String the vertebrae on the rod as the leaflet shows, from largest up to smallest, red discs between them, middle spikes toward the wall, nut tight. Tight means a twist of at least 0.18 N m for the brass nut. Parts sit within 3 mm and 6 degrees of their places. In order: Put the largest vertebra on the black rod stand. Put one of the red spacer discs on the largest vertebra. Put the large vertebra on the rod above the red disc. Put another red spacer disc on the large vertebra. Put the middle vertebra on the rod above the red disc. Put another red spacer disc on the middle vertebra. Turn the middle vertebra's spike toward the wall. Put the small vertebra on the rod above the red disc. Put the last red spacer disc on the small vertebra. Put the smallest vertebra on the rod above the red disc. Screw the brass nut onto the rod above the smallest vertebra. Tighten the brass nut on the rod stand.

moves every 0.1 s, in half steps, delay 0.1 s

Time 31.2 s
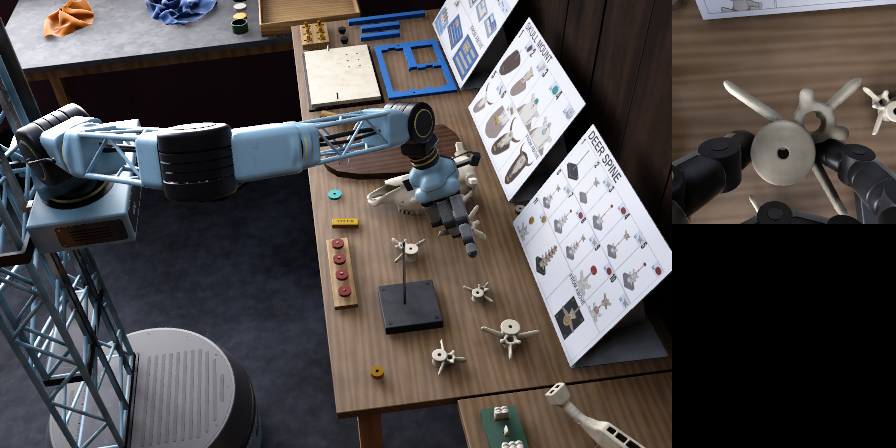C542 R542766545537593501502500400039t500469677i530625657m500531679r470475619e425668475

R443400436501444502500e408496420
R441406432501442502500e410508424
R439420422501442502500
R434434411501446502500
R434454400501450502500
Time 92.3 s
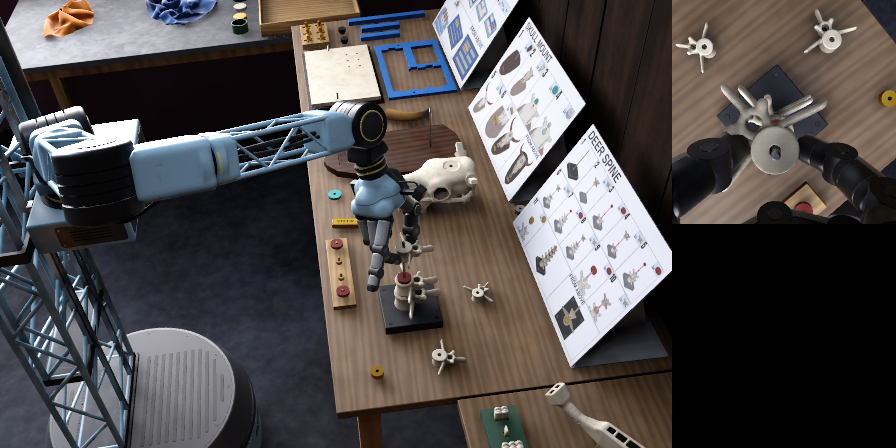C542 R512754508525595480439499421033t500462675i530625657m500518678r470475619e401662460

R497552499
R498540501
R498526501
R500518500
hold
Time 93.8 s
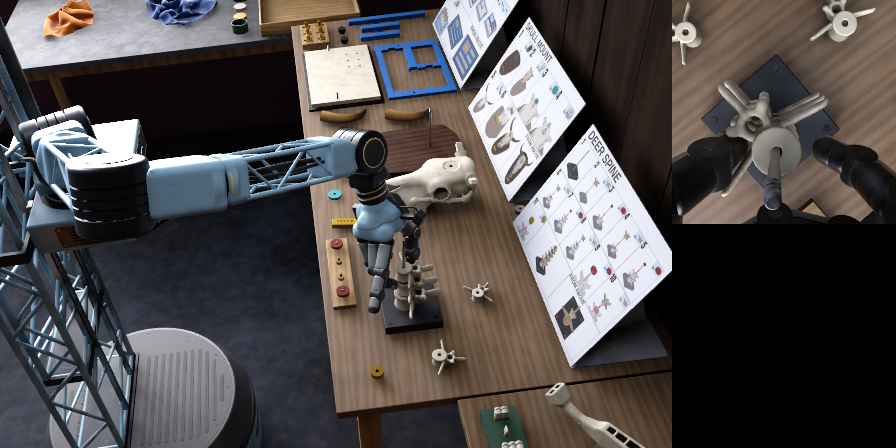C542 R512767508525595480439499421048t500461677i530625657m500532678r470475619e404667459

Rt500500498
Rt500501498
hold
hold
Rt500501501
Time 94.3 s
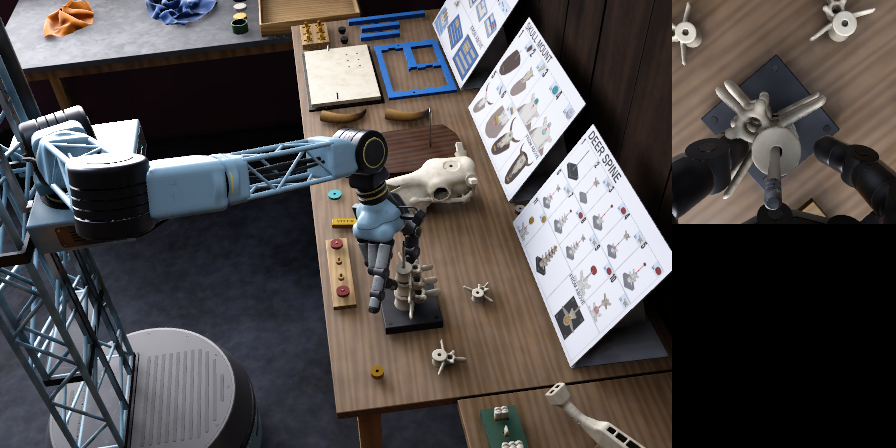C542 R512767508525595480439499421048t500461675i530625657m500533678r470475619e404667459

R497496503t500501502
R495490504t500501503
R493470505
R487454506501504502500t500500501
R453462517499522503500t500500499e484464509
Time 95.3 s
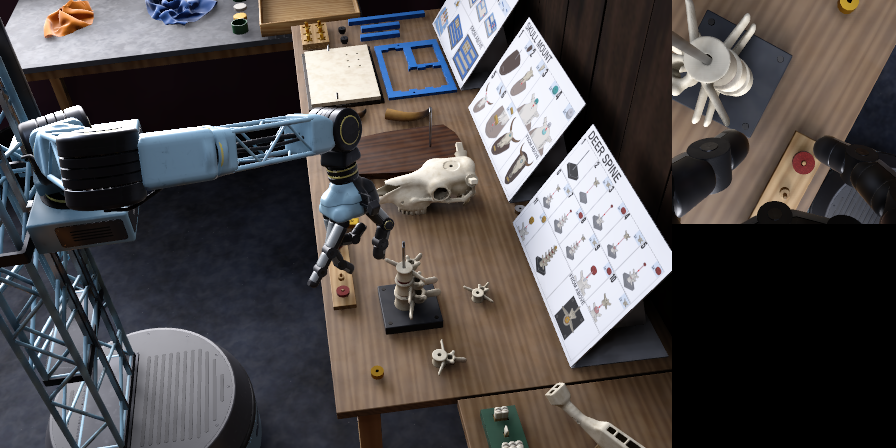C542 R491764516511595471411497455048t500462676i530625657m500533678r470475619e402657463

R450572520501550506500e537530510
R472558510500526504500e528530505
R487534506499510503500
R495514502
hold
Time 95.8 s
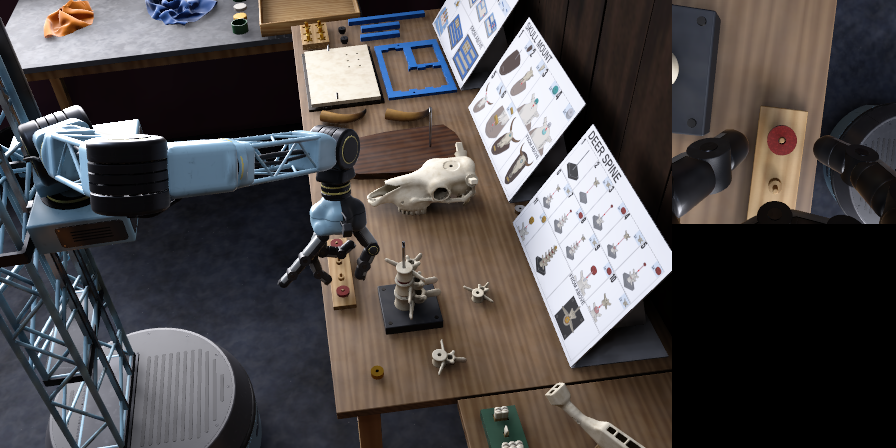C542 R482778520499595469401494484048t500461676i530625657m500533678r470475619e410663465

hold
R500514500503500501500
R501528502503502501500
R499534503
R500532504500502500500
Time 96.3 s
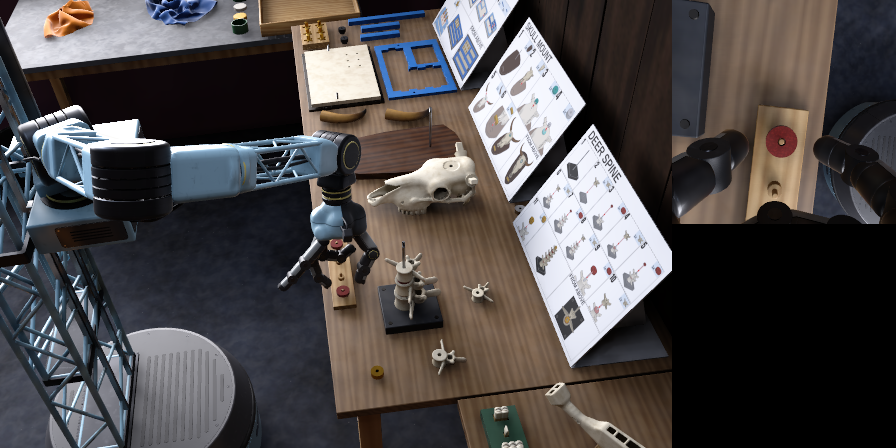C542 R482782520498595470401494485048t500461676i530625657m500533678r470475619e411665465

R499528503
R501526502
R500522500
R500516500
R500510500
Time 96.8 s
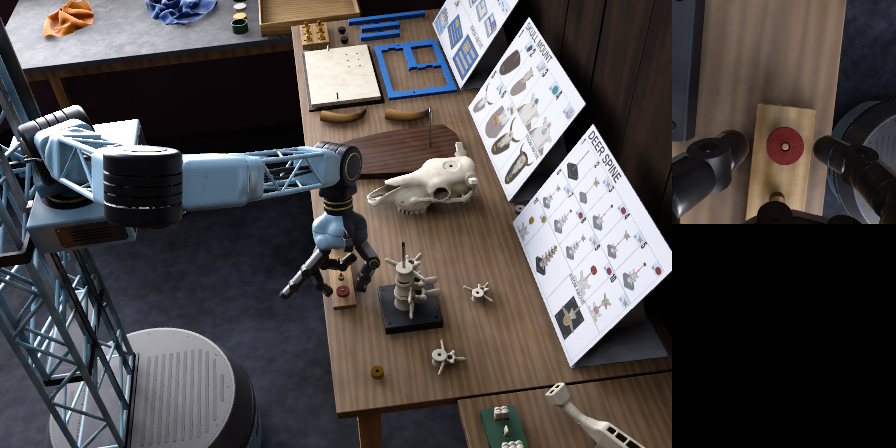C542 R482789521498595470401494486048t500461676i530625657m500533678r470475619e414669465

Re500508496
hold
hold
R499498498
R499496498
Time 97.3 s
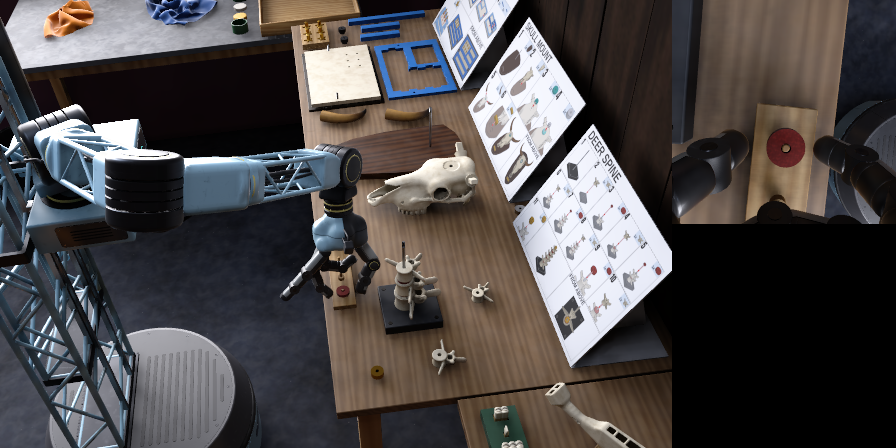C542 R482790521498595470401494486048t500461676i530625657m500533678r470475619e414670465

hold
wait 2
Rt500514500m500490500
hold
Rm500490500
Rm500494500
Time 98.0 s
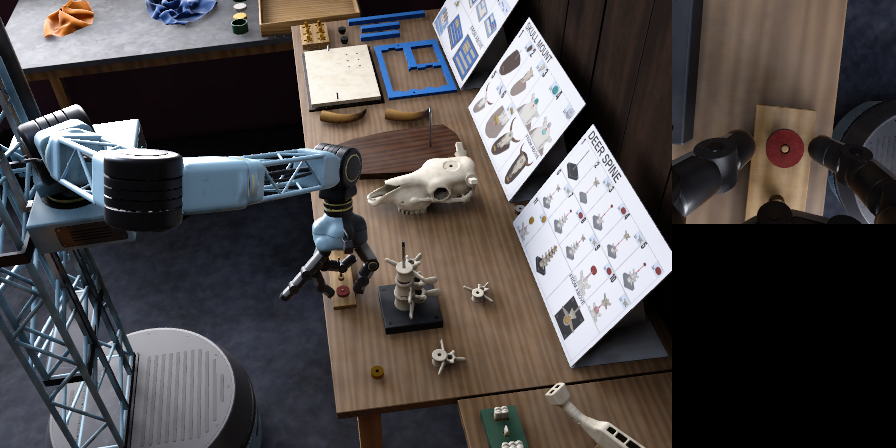C542 R482790521498595470401494486034t500469676i530625657m500526678r470475619e414670465

hold
Rt500502500m500496500
Rt500503500m500495499
Rm500493499
Rt500504500m500492498
Rt500505500
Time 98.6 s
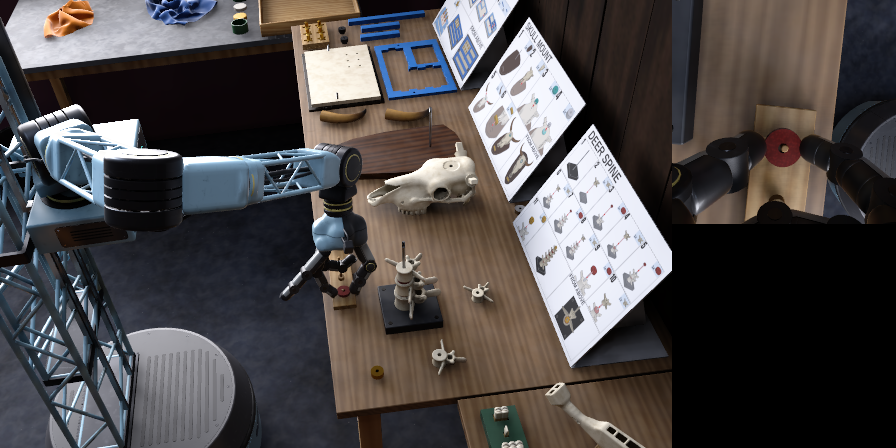C542 R482789521498595470401494486024t500475676i530625657m500521679r470475619e414670465

Rm500491497
hold
R500500500
R500492500
R500482500
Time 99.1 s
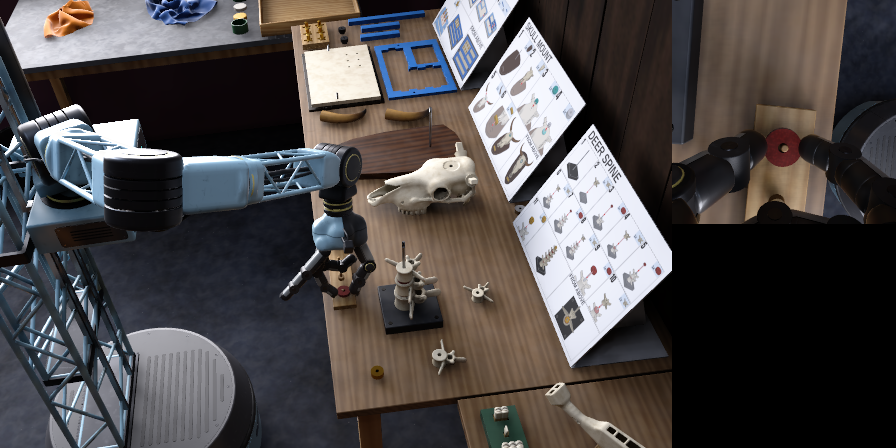C542 R482789521498595470401494486023t500475677i530625657m500521679r470475619e414669465

R500468500
R504456498500496500500
R517436495500482500500e476466500
R533416490500468500500e469462499
R546400486500452500500e463458496
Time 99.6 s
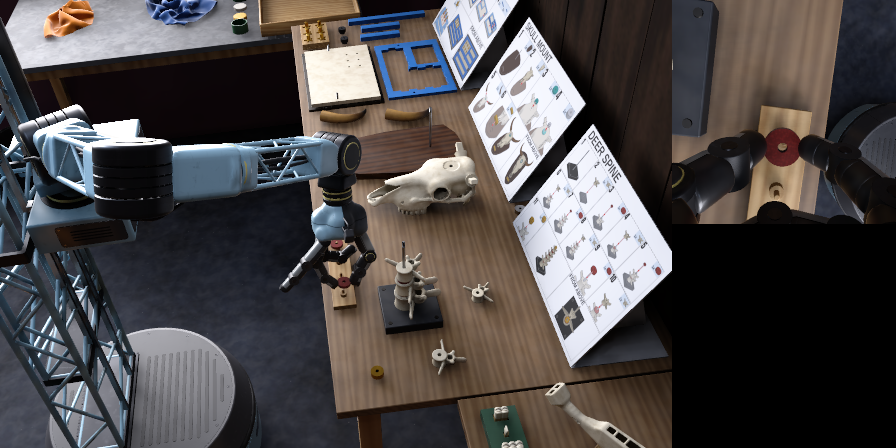C542 R483780520500595470402494480023t500475677i530625657m500521679r470475619e410664465

R554394483500442500500e458458494
R559392480500436500500e457466491
R560396478500438500500e460476489
R558408479500448500500e472484491
R555426480499462498500e485492496
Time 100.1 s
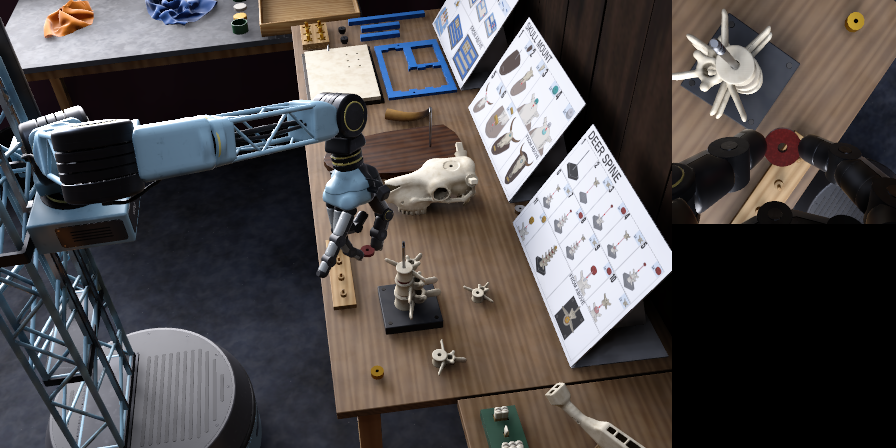C542 R499750515516595475427494432023t500475677i530625657m500521679r470475619e399654463

R547452483499478498500
R538472487499490498500
R521490493
R507498497
hold
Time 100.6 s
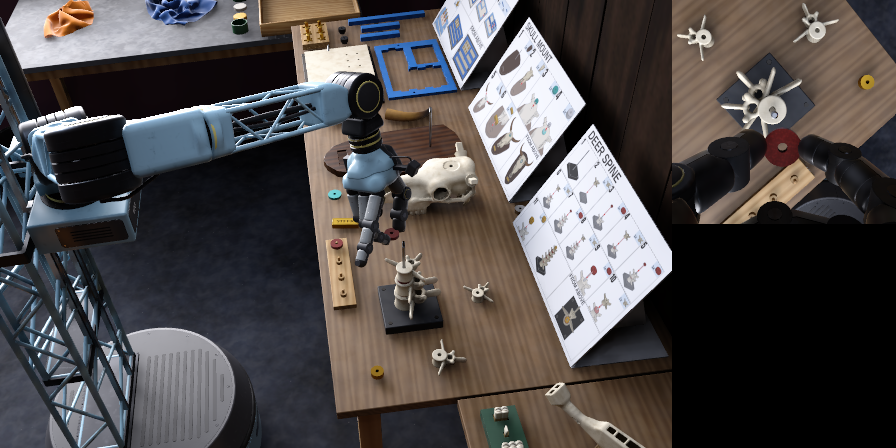C542 R508741512520595477437494422023t500475677i530625657m500521679r470475619e400654464

hold
hold
R504500498
R507500497
R512502497
R512502497
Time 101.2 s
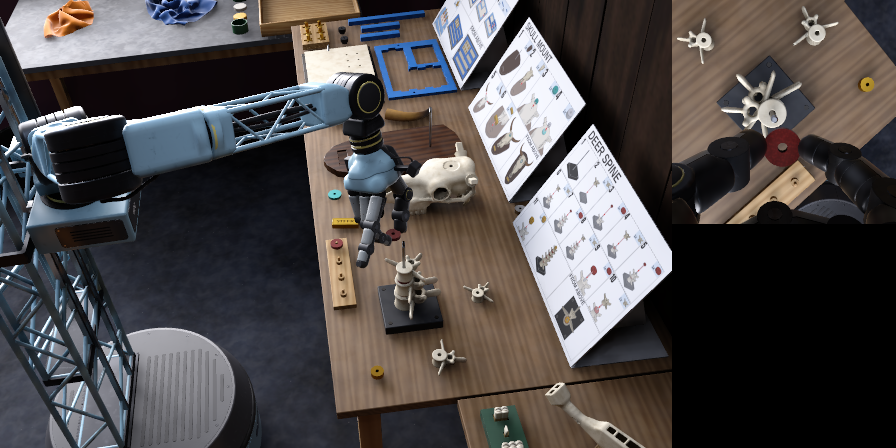C542 R509741511520595477437494422023t500475677i530625657m500521679r470475619e400654464

R512500497502502499500
R510500498
R509502496
R511502495
R509504496
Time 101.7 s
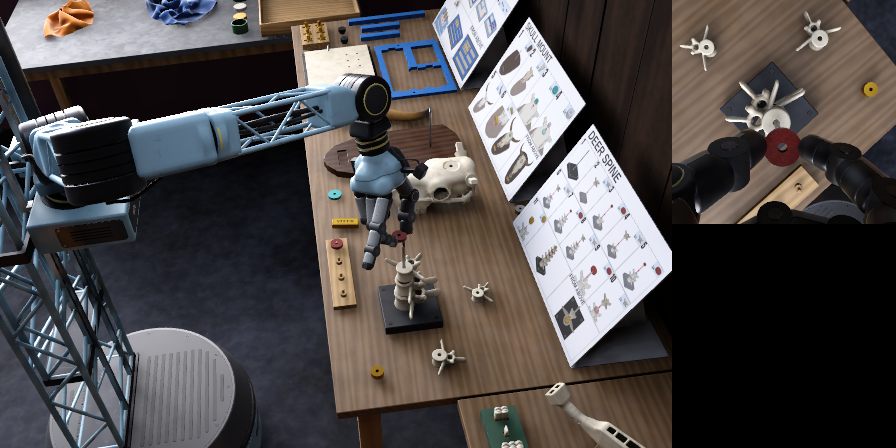C542 R512742510520595477436495423023t500475677i530625657m500521679r470475619e402655464

R507506497
R504508498
R502506499
R500506500
R500506500
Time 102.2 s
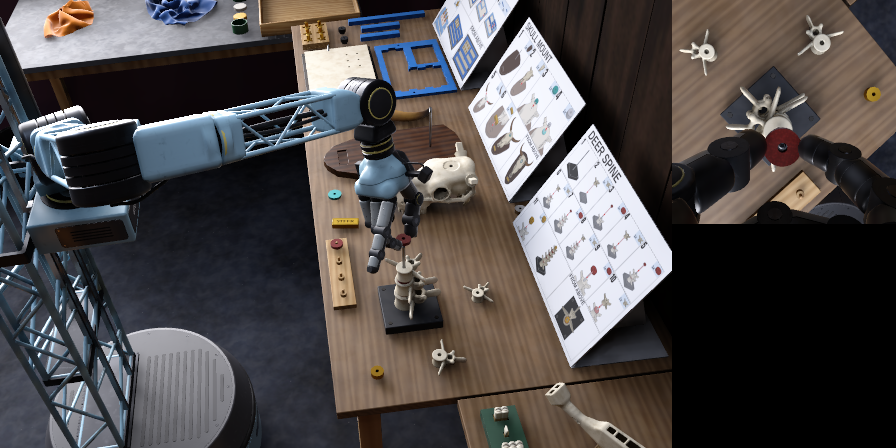C542 R513743509520595477436495423023t500475677i530625657m500521679r470475619e403656464

R500506500
R500506500
R498508501
R498510501
R500508500
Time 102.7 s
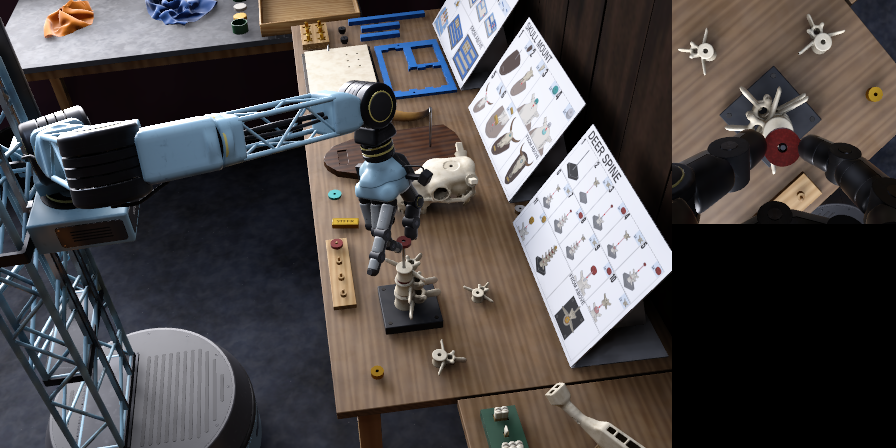C542 R513745509520595477436495423023t500475677i530625657m500521679r470475619e403657464

hold
hold
hold
R500506500
R500522500
R500536500
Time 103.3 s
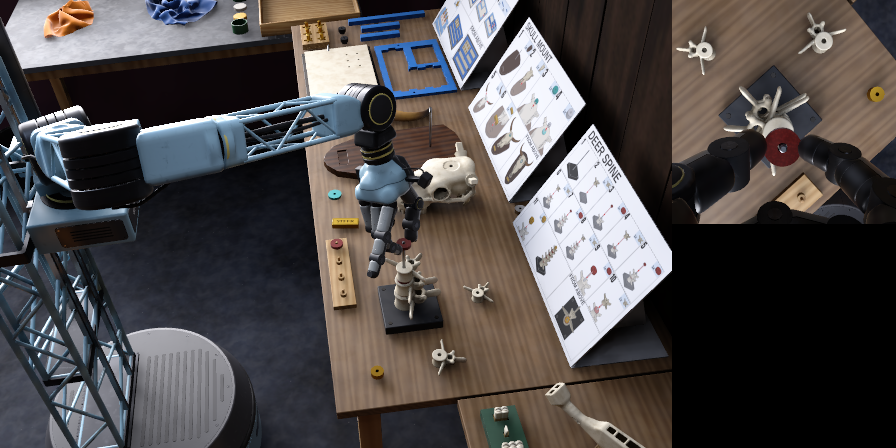C542 R513747509520595477436495423023t500475677i530625657m500521679r470475619e404658464

R499546503
R498544501
R500538500
R500528500
R500522500
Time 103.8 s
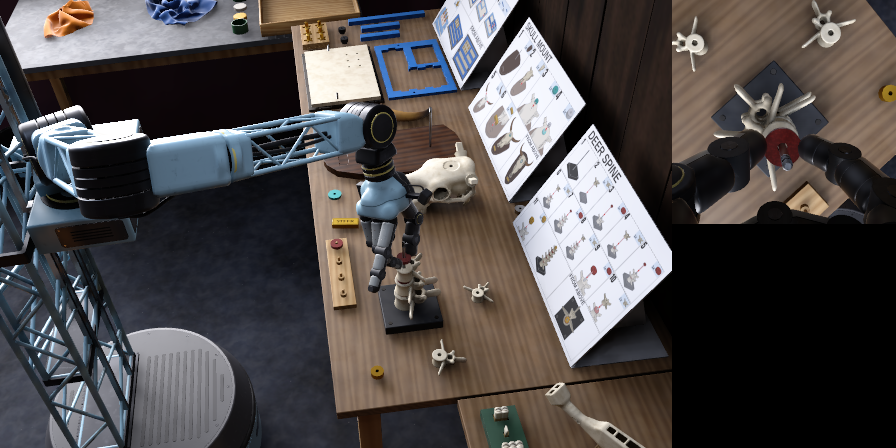C542 R513757509520595477436495423023t500475677i530625657m500521679r470475619e406662463

R500514500
hold
hold
hold
hold
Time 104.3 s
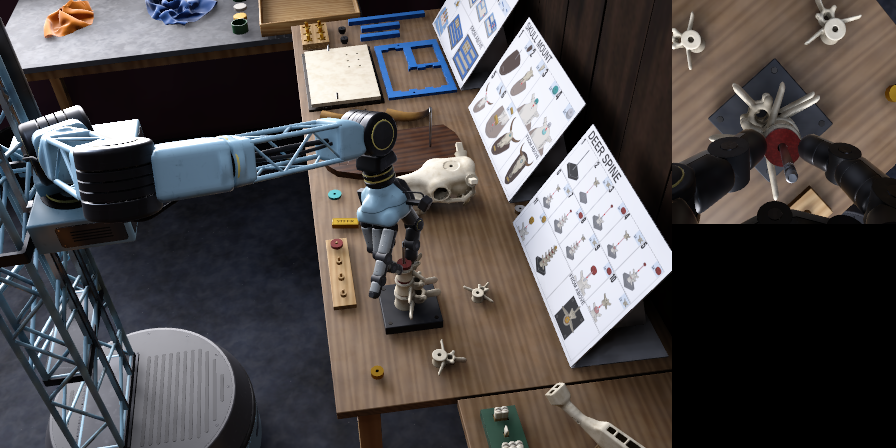C542 R513760509520595477436495423023t500475677i530625657m500521679r470475619e407663463

Rt500488500m500510500
Rt500483499m500509499
Rt500484498m500508498
Rt500485499m500510500
Rt500501500m500506501
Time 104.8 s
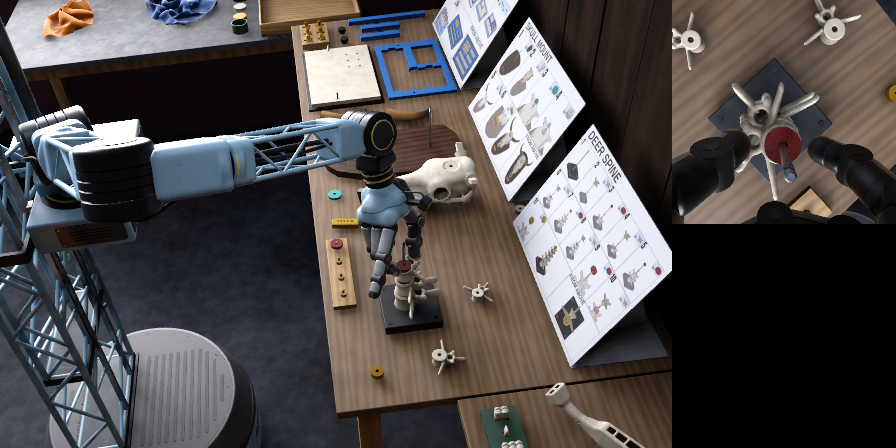C542 R513760509520595477436495423044t500461676i530625657m500529677r470475619e406663463

Rt500507500
Rt500510500
Rt500508500
hold
hold
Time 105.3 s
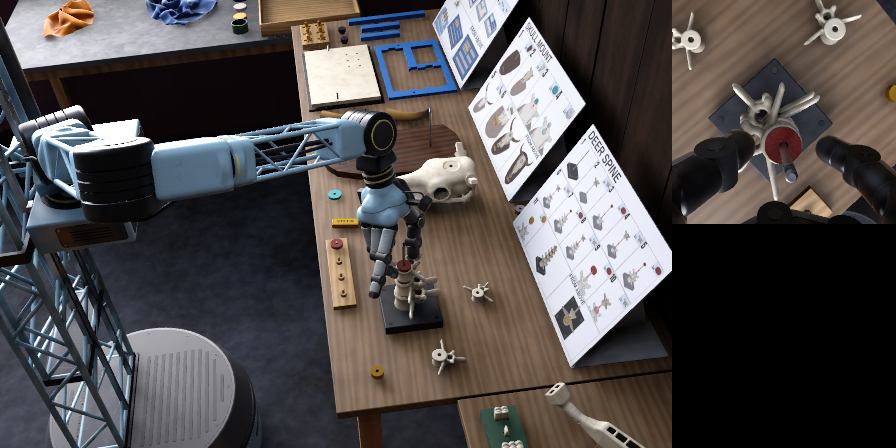C542 R513760509520595477436495423043t500468676i530625657m500534678r470475619e407663463

hold
hold
Rt500488500
hold
hold
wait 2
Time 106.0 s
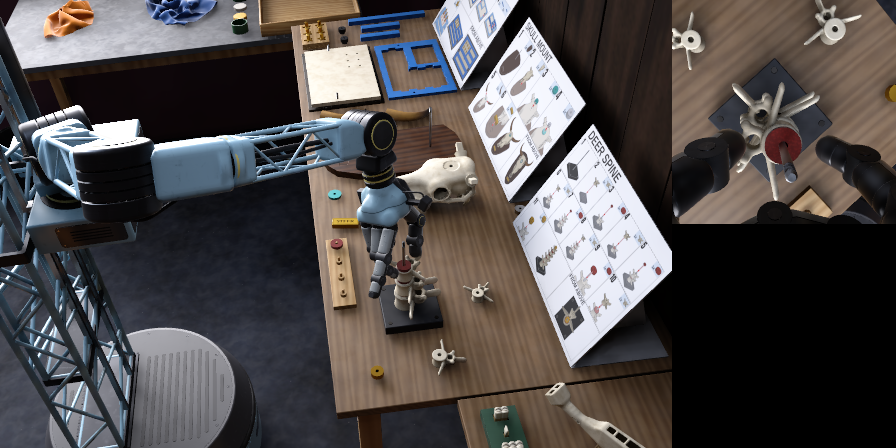C542 R513760509520595477436495423054t500457676i530625657m500534678r470475619e407663463

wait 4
R498498501500492500500
R497498499501482502500
R499498498501474502500
R499498498500468500500
R499496498500464500500
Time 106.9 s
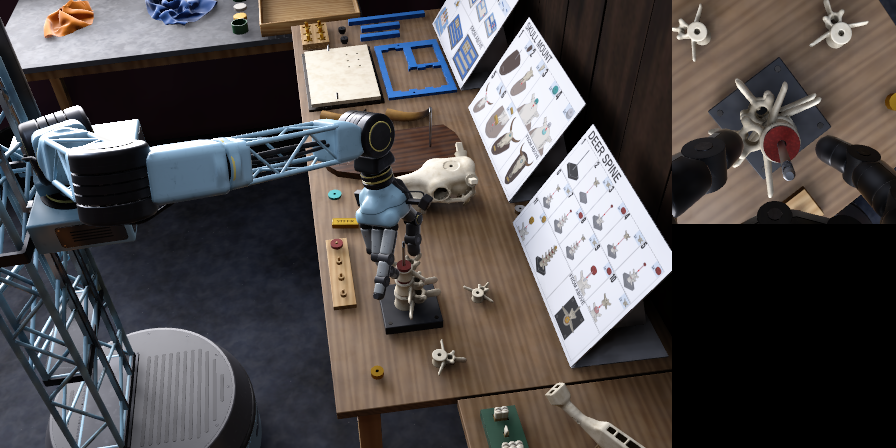C542 R513760509522595480445495417054t500457676i530625657m500534678r470475619e405663462

R498494496500462500500e477516477
R499496498500460500500
R499498498500460500500
R499500498502460499500
R500500500503462501500
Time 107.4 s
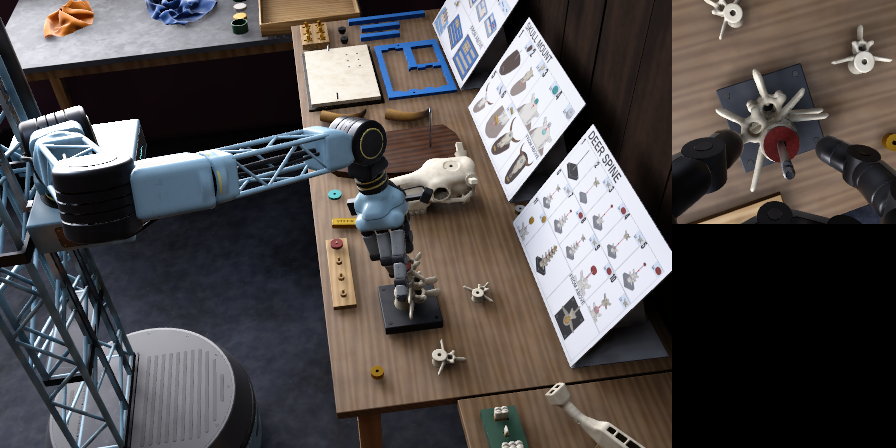C542 R513759509528595489480494402054t500457676i530625657m500534678r470475619e398668455

R501500497501464502500
R500500500502468499500e486526482
R500502500506474499500
R499502498510480498500
R500508500508488499500
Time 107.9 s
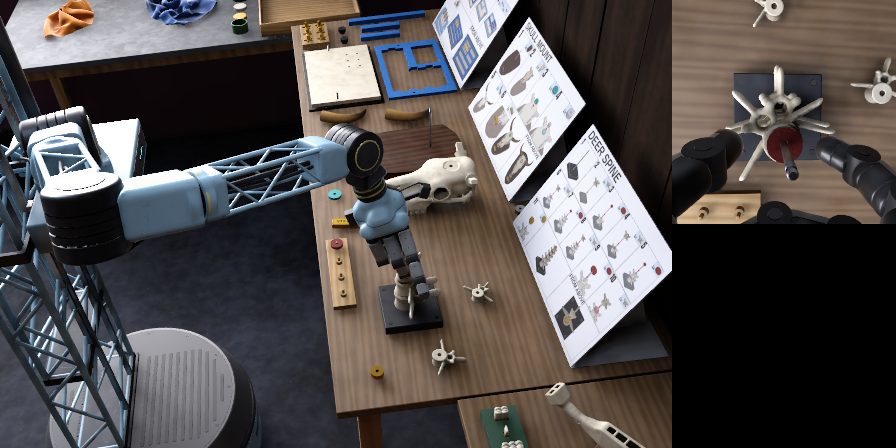C542 R513759509530596498507496400054t500457676i530625657m500534678r470475619e395673452

R498518501
R500526500
R500528500
R500522500
R500516500
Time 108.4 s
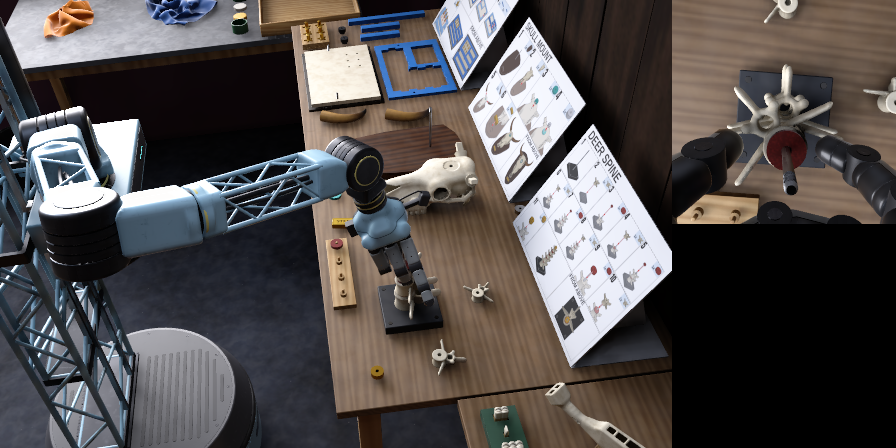C542 R513764509530595503512500401054t500457676i530625657m500534678r470475619e394678450

R500512500
R500510500
hold
hold
hold
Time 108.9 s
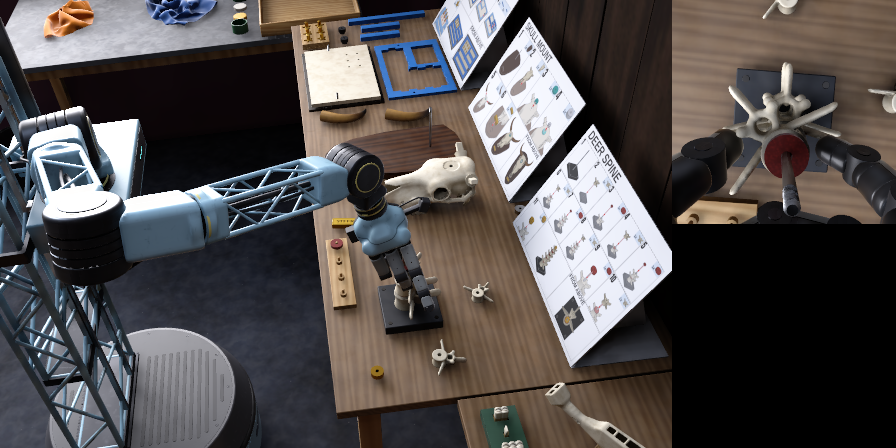C542 R513767509530595503512500401054t500457676i530625657m500534678r470475619e394679449

Rt500510500m500488500
hold
hold
hold
Rm500495499
Rt500502499m500493498
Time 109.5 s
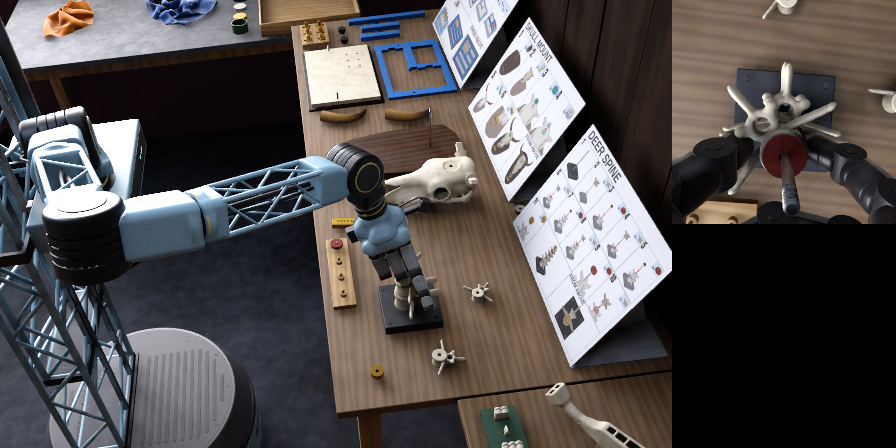C542 R513766509530595503512500401036t500466676i530625657m500525679r470475619e394679449

Rt500503499m500491497
Rt500504498m500490496
Rt500505499m500489496
Rm500489496
Rt500505499m500488496
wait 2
R499500503500508500500
R499500503500518500500e504494505
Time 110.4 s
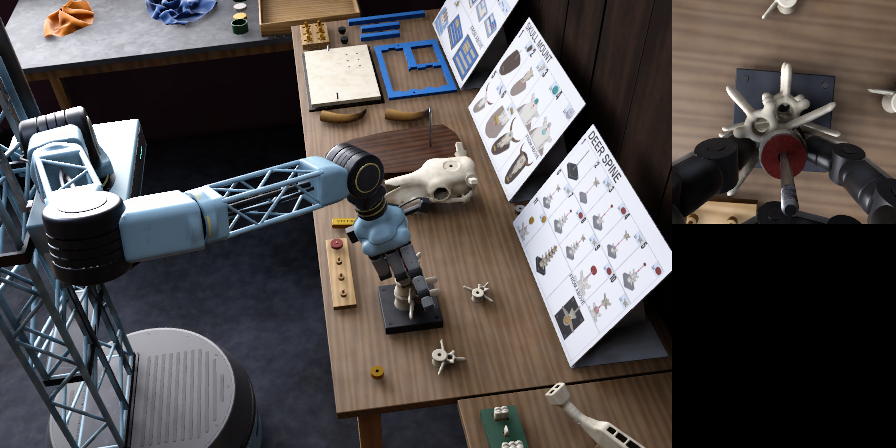C542 R513767509530595503510500401033t500467676i530625657m500523678r470475619e394678450

R500498504500526500500
R500498504500530500500
R500498504500534500500
R500500504500538500500
R500500504500538500500e521482517
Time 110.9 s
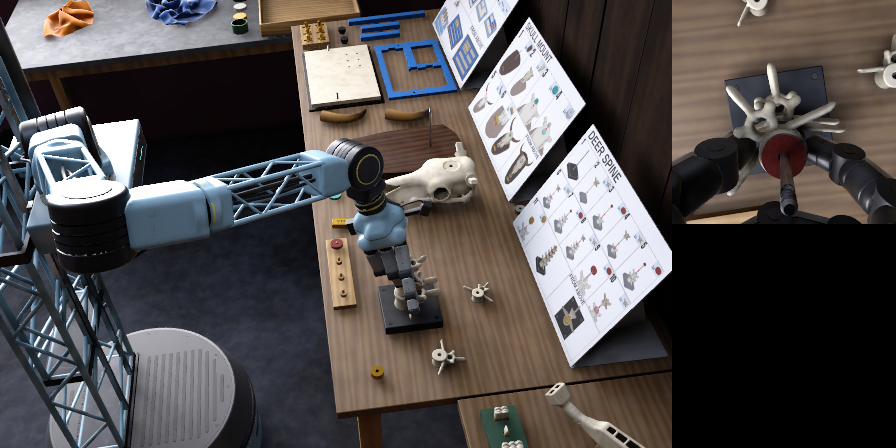C542 R513767509530595496486500401033t500467676i530625657m500523678r470475619e396675452

R500498504500538500500
R502498504500540500500
R502498504497540499500e524486520
R500498504497536499500
R500500504500532500500
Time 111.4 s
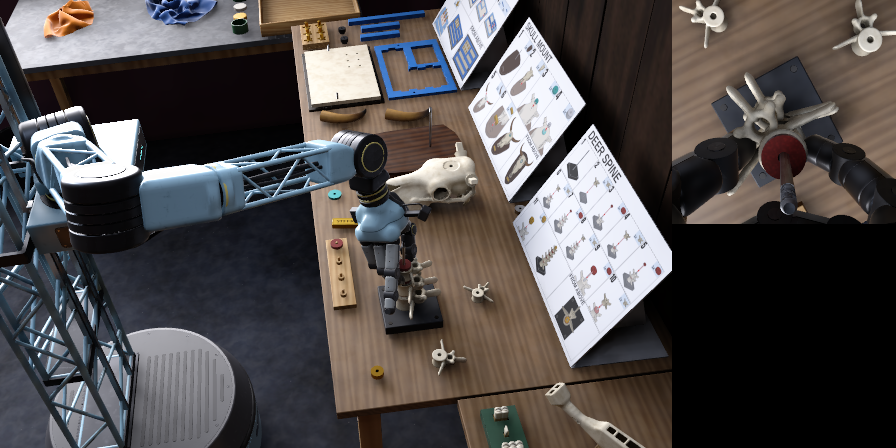C542 R513766509526595485450500413033t500467676i530625657m500523678r470475619e402670457

R501500502500526500500
R501500502500520500500
hold
R501498502498504501500
hold
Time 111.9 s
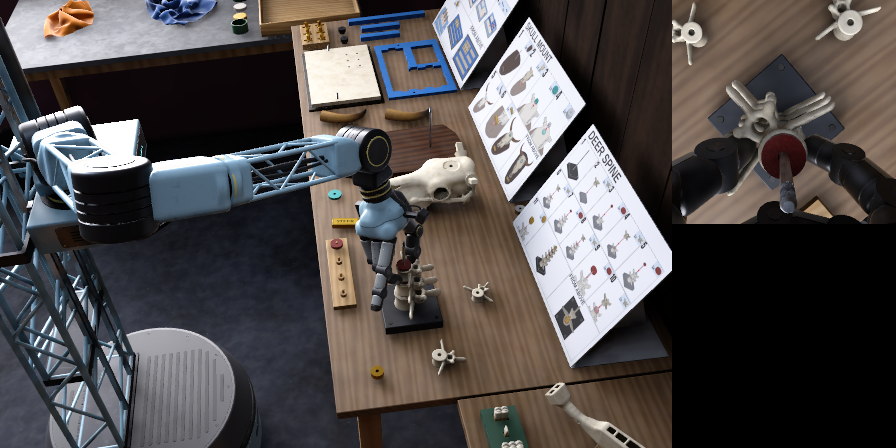C542 R513767509524595481438500421033t500467676i530625657m500523678r470475619e405669459

hold
Rt500489500m500511500
Rt500480499m500510500
Rt500479499m500510499
Rt500488500m500509500
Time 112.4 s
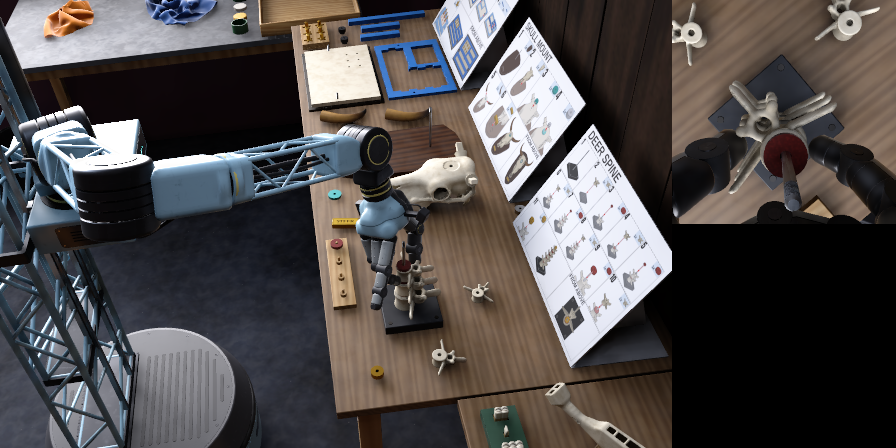C542 R513766510524595481438499421051t500456676i530625657m500531678r470475619e405668460

Rt500501500m500504500
Rt500507501m500501501
Rt500508500
hold
Rt500503500
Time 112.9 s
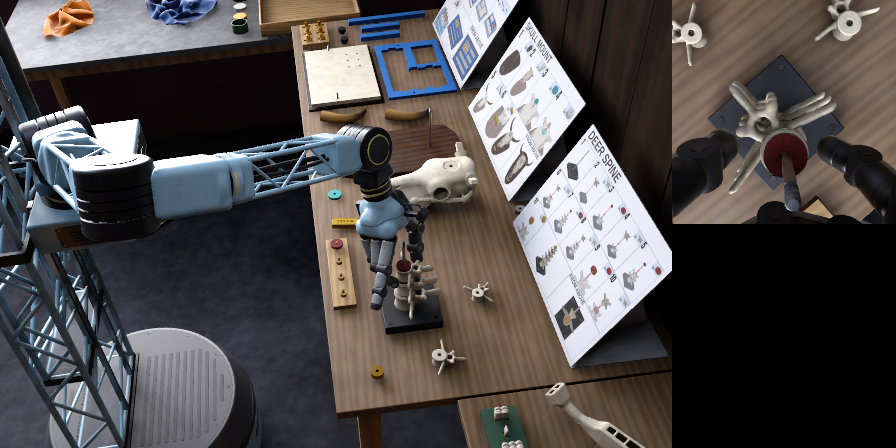C542 R513766510524595481438499421055t500456676i530625657m500535678r470475619e405668460

hold
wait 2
R500476500
R503448497500498500500
R512416484500484500500e472472495
R525408467500468500500e466484487
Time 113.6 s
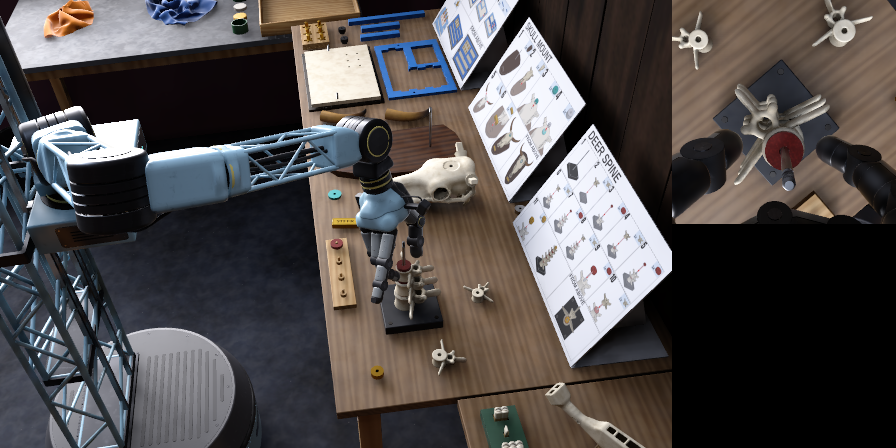C542 R514759509524595481439499421055t500457676i530625657m500535678r470475619e404666460

R547438453501454497500e476512480
R565480449501446497500e494542476
R569516448498442496500e504564474
R555540445500440496500
R537556444500440496500
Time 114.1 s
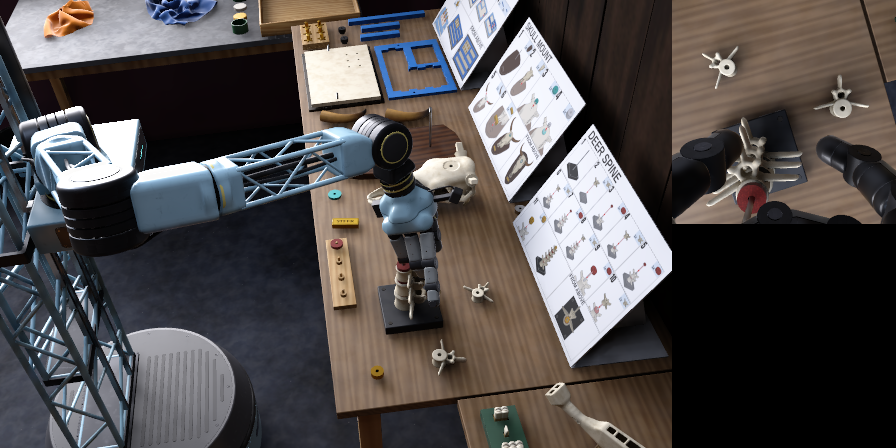C542 R528751497531595493479500402055t500457676i530625657m500535678r470475619e400671456

R523568444500442496500
R508574444502444495500
R496578443502444495500
R489580441502446495500
R486584443500452496500e472592475
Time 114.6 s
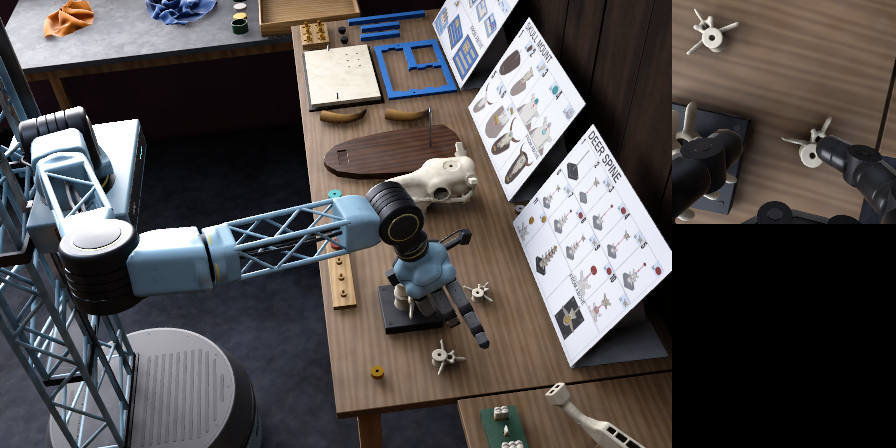C542 R531771481533593513535501406055t500457676i530625657m500535678r470475619e395697446

R487572456501468497500
R490554472501484497500
R496528491
hold
R500500500498500501500
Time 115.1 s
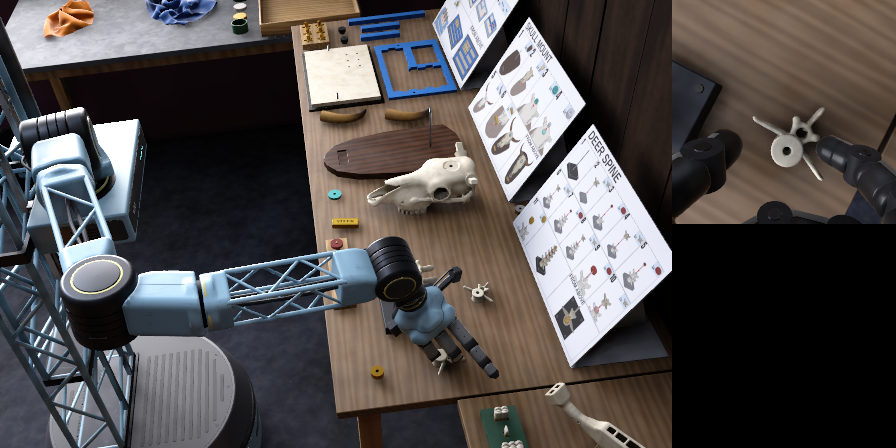C542 R529783475533593519550500413054t500457676i530625657m500535678r470475619e392708444

R500500500
Rt500506500
Rt500512500
hold
hold
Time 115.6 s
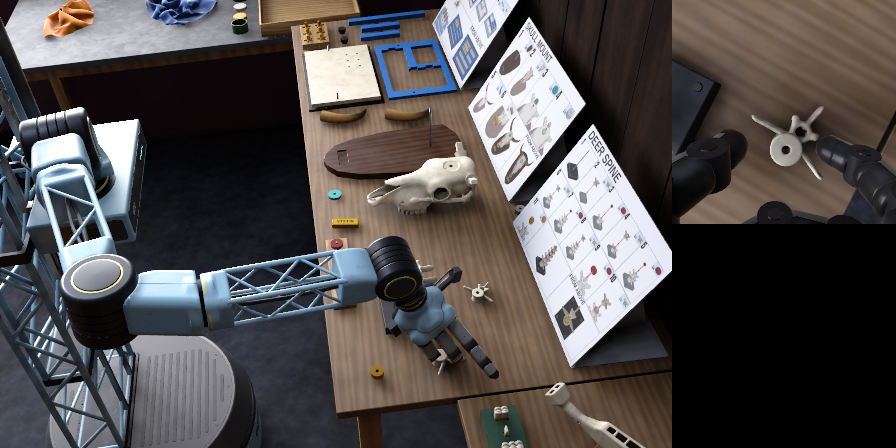C542 R529783475532593518550500413048t500463676i530625657m500535678r470475619e392708444

Rt500504500
hold
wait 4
R493514494500498500500
R488528488
R491536489500498500500
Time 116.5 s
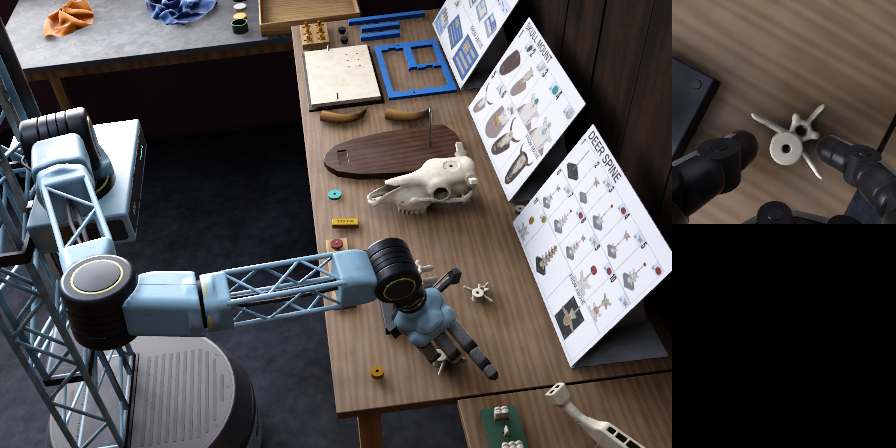C542 R528785474532593519550500414042t500469676i530625657m500535678r470475619e392708444

R498534495500498500500
R503528501
R503522503
hold
R501504502
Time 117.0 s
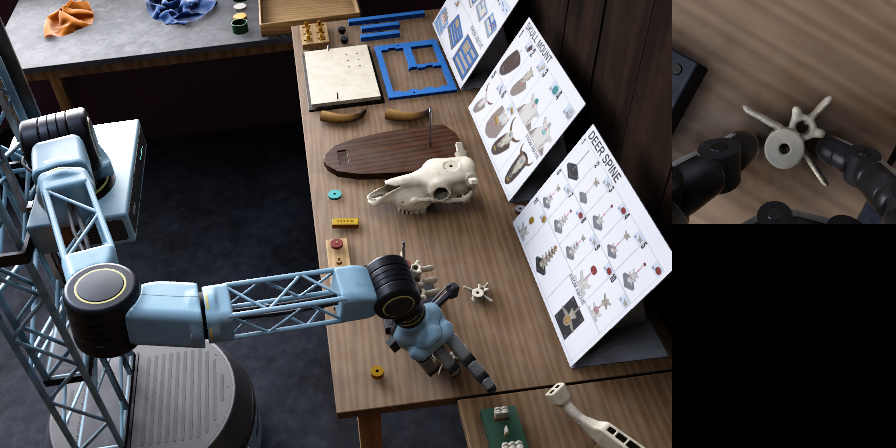C542 R528792473532593519551500414042t500469676i530625657m500535678r470475619e392713443

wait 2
R500500500
R499504498
R499506498
R500500500
hold
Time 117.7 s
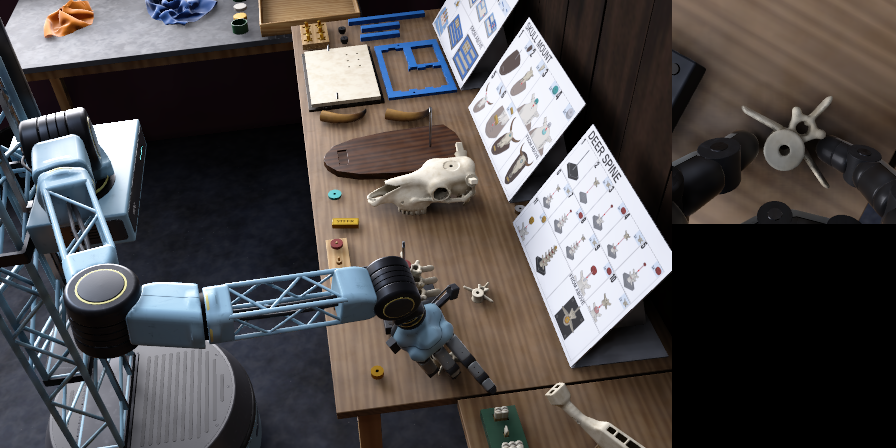C542 R528792473532593519551500414042t500469676i530625657m500535678r470475619e392713443

Rt500501501
hold
hold
Rt500501500
hold
Rt500500499
R500500500
Rt500499498
R500498500
Rt500499500
Rt500500501
R500500500m500498500
Rt500506501m500490500
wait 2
